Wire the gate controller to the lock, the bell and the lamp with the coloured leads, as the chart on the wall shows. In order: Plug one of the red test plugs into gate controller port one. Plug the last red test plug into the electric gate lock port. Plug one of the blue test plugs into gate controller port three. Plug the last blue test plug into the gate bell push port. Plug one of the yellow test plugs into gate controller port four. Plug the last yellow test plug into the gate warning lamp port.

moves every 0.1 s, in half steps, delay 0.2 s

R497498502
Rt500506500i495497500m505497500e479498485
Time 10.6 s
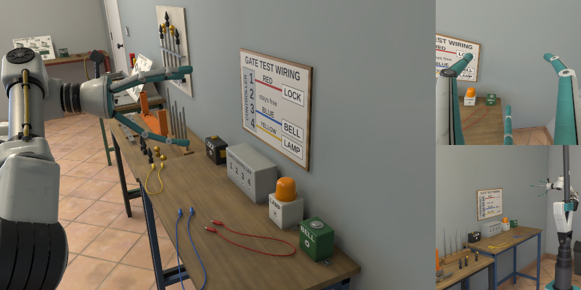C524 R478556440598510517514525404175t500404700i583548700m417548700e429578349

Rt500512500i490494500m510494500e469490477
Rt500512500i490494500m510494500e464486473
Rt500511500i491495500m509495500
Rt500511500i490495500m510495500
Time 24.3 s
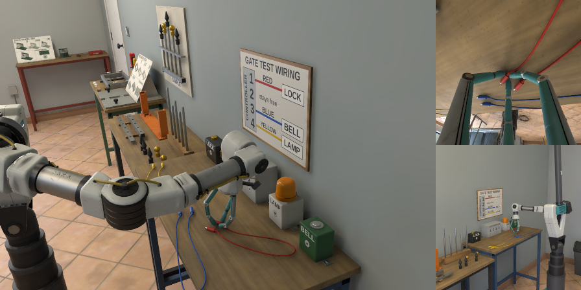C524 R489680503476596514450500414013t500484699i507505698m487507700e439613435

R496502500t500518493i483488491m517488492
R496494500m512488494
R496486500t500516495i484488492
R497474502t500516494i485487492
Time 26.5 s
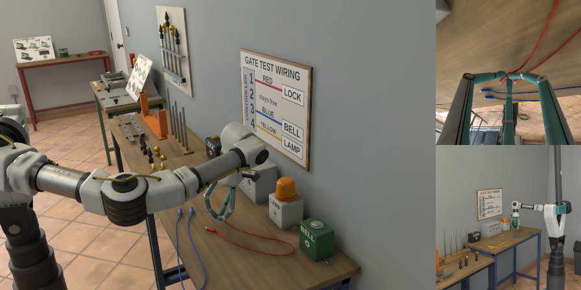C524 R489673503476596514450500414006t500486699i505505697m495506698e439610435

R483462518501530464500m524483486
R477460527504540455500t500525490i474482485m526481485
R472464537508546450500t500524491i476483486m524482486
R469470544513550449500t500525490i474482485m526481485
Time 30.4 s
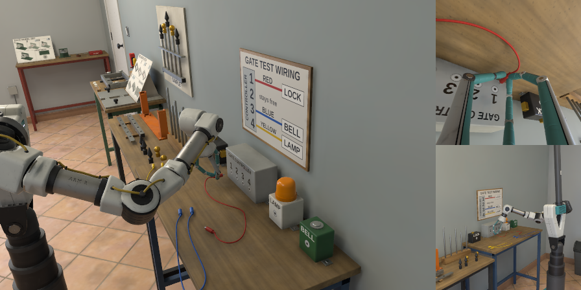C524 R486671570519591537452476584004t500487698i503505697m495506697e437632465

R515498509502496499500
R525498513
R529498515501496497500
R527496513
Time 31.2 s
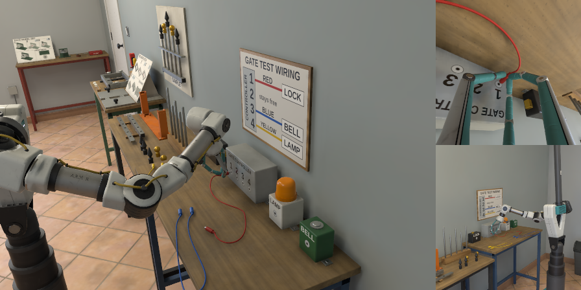C524 R492671573519591538449476583004t500487698i503505697m495506697e438630469

R514494507501500497500t500525490i474482485m525479484
R514494507502502496500t500528488i469480481m529477481
R514494507t500531486i465478478m532475478
R514494507503502493500t500533485i463477476m533474477
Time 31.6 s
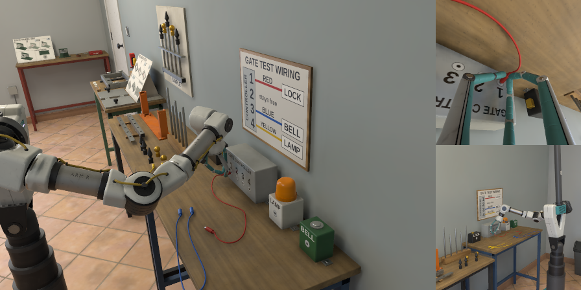C524 R494671574519591538449476583004t500487698i504505697m496506697e438629471

R514492507t500532486i464477477m534476477
R510494508
R505496508t500533485
hold
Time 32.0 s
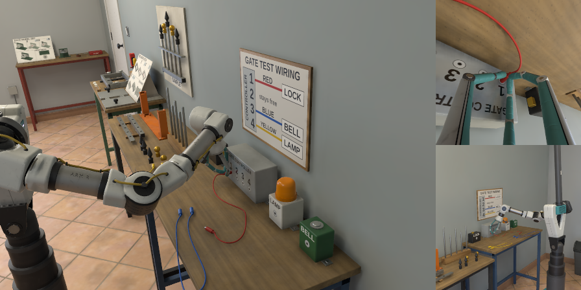C524 R496671574520590539449476583004t500488698i504505697m497506697e438629471

R506498506
hold
R506496506
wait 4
R506496506
hold
hold
R504496502
R501498502500500500500t500525490i472482484m526481484
R500498500t500509497i490494496m509493496
Rt500499500i501500500m500501500
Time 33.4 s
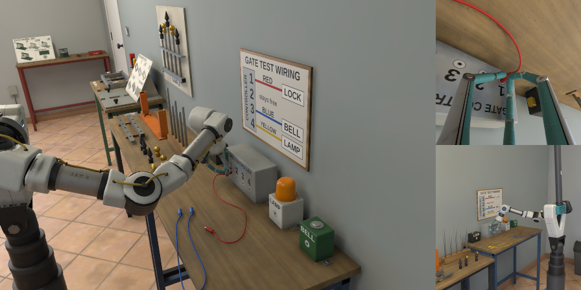C524 R496671574521590539449476583004t500488698i504505697m497506697e438629471

Rt500499500i501500500m499501500
Rt500498500i501500500m499500500
Rt500498500i501500500m498500500
Rt500496500i503501500m497501500
Rt500497500
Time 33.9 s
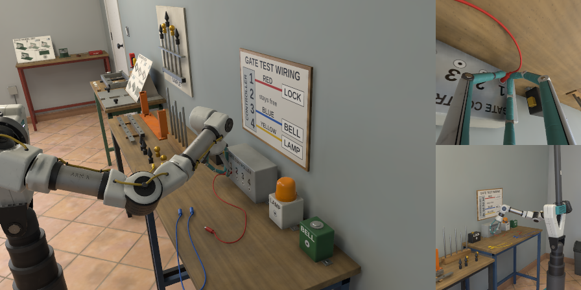C524 R496671574521590539449476583010t500485698i507507698m495508698e438629471

Rt500500499
Rt500503500i502500500
hold
Ri502499499
R496496500
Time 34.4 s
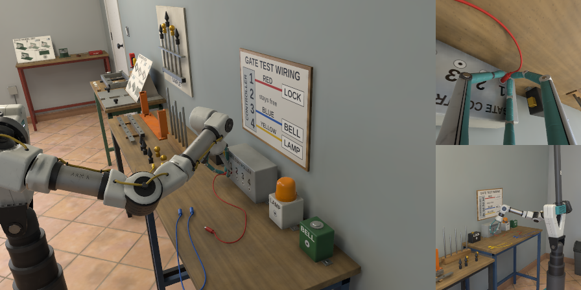C524 R496671574521590539449476583014t500484698i509508698m492509698e438629471

R493494500i502499500
R490488495
R480478484
R474468471500496496500t500499500i503500501m497501500
R470464457495482482500t500498501i507501502m494501501
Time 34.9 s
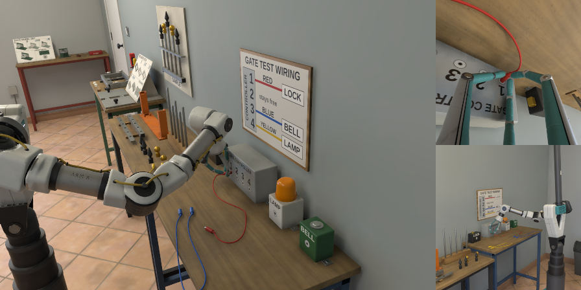C524 R495671574521590539449476583014t500485698i510508697m492509698e438629470

R469466448489470469500t500497501i505502502m493501501
R470472438484458456500t500497501m495500501
R470476431479454449500m497500501
R471480426475452447500
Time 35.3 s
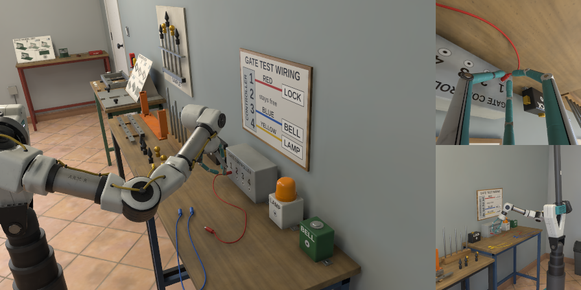C524 R492665568525589539441482579022t500483699i516509699m487510699e439629462

R473484425473454446500i501500500
R476488422468454447500
R478490421465454449500
R482492419460454452500
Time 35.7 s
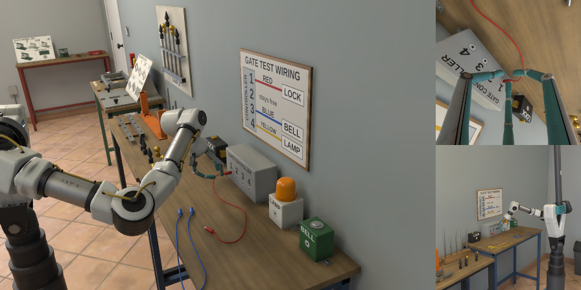C524 R488662555542583537421513560025t500481699i516509699m484510699e437627446

R483492418456454457500
R486494414451452465500
R489496412449450473500
R492498410448446486500
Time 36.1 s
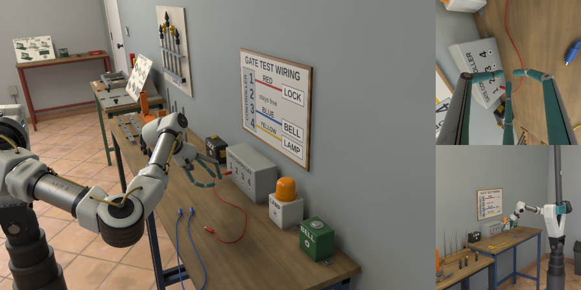C524 R486660541556576533418548531025t500481699i517509699m484510700e434622431

R495496411448444497500
R497498414451444512500
R500498419453444523500
R502502425459444533500
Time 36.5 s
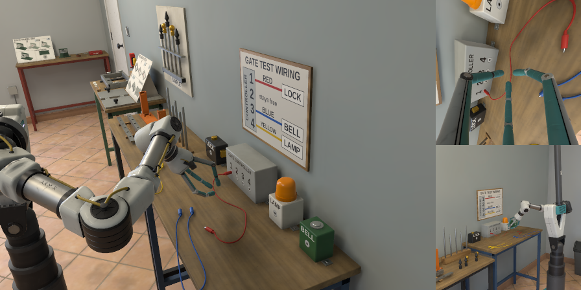C524 R485660525556578527421561489025t500481699i517509699m484510700e431615419

R505504430467442540500
R507506434473444546500
R508508438480444551500
R507512444487446554500
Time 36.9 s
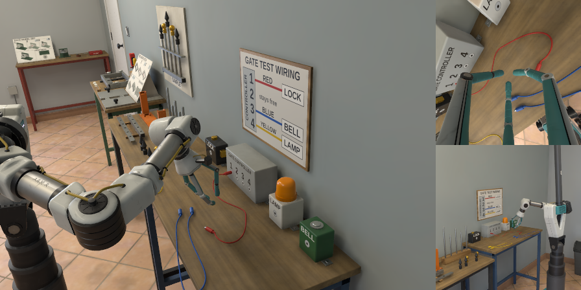C524 R484662511534592521423540450025t500481699i517509699m484510700e429609414

R508518450491448556500
R508524457496454550500
R507526467498464542500
R503522479500478526500
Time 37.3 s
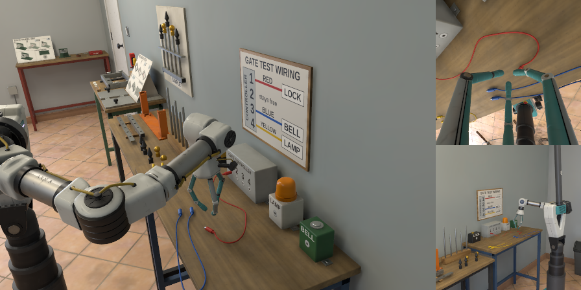C524 R483664500498599517436512424025t500481699i517509699m484510700e432608418

R498516489
hold
hold
hold
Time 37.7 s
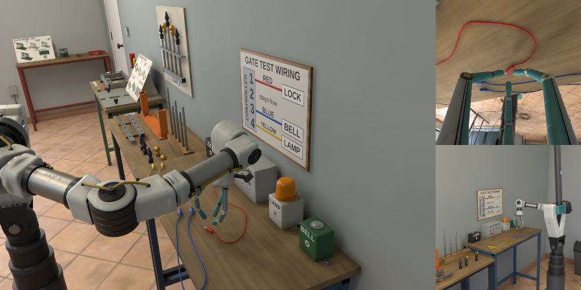C524 R483669496476596515448500415025t500481699i517509699m484510700e435609425

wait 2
R496500498500504500500
R495504496500508500500
R494510494500520500500
R493514493500530500500
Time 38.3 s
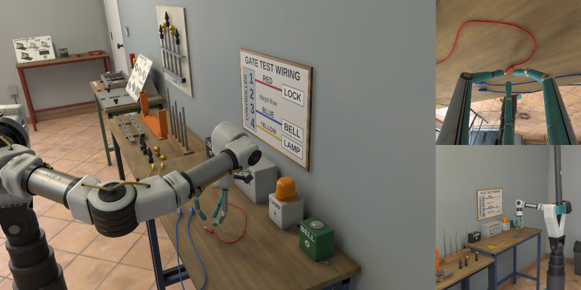C524 R483669495476596514448500415025t500481699i517509699m484510700e435610425

R493522493500534500500
R496530493500530500500
R496540498500520500500
R497544499
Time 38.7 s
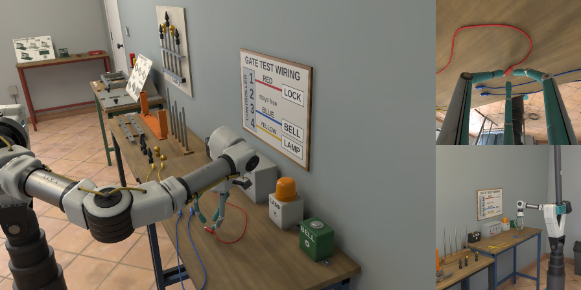C524 R483672494478596518436500423025t500481699i517509699m484510700e433611421

R497534499
R497522499
hold
R497508502i503502502
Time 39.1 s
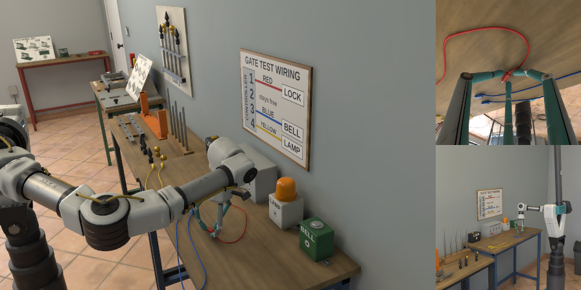C524 R483679494480596520429500429024t500481699i515509699m484510700e431614419

Rt500502500i502501502m502498500
Rt500504500i500499502m504497500
Rt500505500m504497500
Rt500504500i500499502m504498500
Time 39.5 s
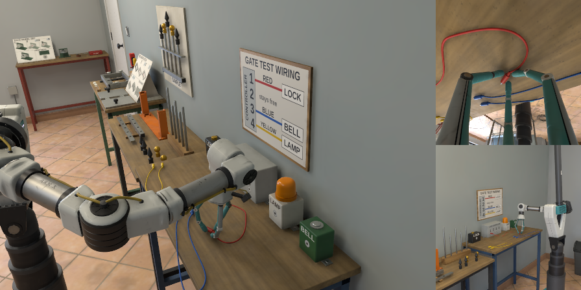C524 R483679493480596519429500429021t500482699i513508697m485509700e431614419

Rt500499500i500499502m501500500
Rt500499500i500499502
Ri500499502
Ri500499502
